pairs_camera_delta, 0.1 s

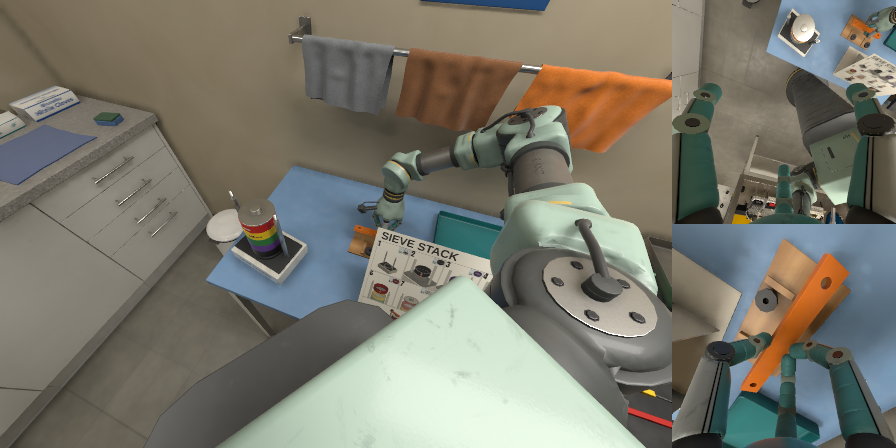R 158 27 810, -4 71 70, 32 -66 68, 18, tips 0 -24 148, 7 11 143, -8 11 143. L -300 -214 164, 0 61 79, 85 -42 32, 142, tips 0 82 147, 71 -41 147, -71 -41 147. Base. Head -32 52. Camera 1531, 0 -61 -79

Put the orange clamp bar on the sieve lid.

R: position x=-20 y=-26 z=-27 rotation rx=+1.3 ry=+0.8 rz=+0.3 grip=-15 thumb thumb_x=+0 thumb_y=+20 thumb_z=-9 index index_x=-4 index_y=-15 index_z=-6 middle middle_x=+4 middle_y=-15 middle_z=-6 | L: position x=+0 y=+0 z=+0 rotation rx=+0.0 ry=+0.0 rz=+0.0 | base forward=+0 left=+0 turn_left=+0.0
